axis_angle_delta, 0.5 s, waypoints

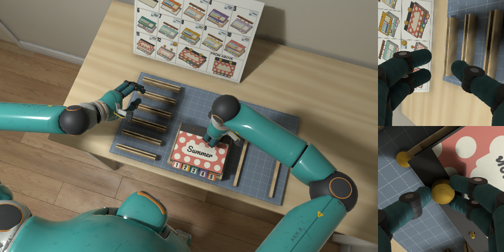R 445 -122 903, 0 0 -100, -89 45 0, 16, tips 0 -17 145, 12 16 146, -12 15 146. L 467 147 976, 69 -33 -64, -69 -2 -73, 20, tips 0 19 146, 12 -18 147, -12 -18 147. Base. Camera 164 -121 1839, 29 10 -95, 31 -95 0

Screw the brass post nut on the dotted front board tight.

right position: -0.1 -0.1 0.0; rotation: 0.00 -0.01 -1.00 63.1; gripper: 0.1; thumb: 0.0 0.5 -0.2; index: 0.0 -0.5 -0.2; middle: 0.0 -0.5 -0.1
left position: 0.0 0.0 -0.1; rotation: -0.99 0.06 -0.13 0.1; thumb: 0.0 0.1 0.0; index: 0.0 0.0 0.0; middle: 0.0 0.0 0.0
base: 0.0 0.0 0.0
